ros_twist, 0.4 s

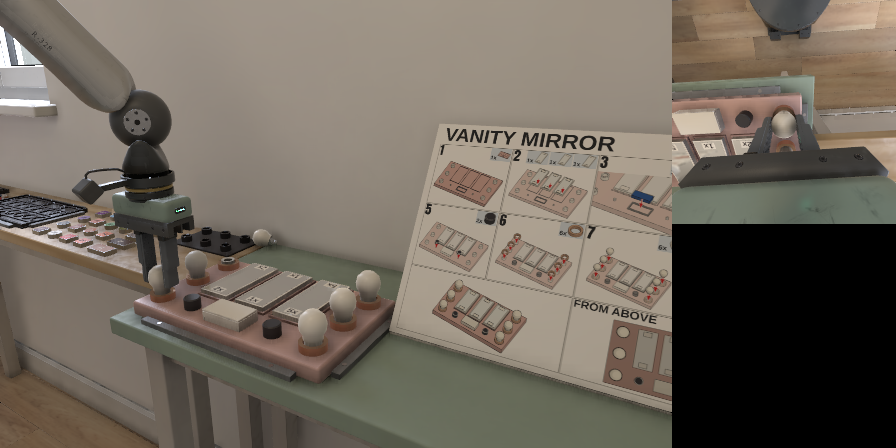R 321 302 777, 0 0 -100, -79 62 0, 33. Base. Camera 489 -390 1061, 12 95 -30, 99 -13 -1

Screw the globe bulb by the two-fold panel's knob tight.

twist: {linear: {x: 0.000, y: 0.000, z: -0.002}, angular: {x: 0.00, y: 0.00, z: 0.01}}
gripper: {position: 0.047}
cmd_vel: {linear: {x: 0.000, y: 0.000}, angular: {z: 0.000}}
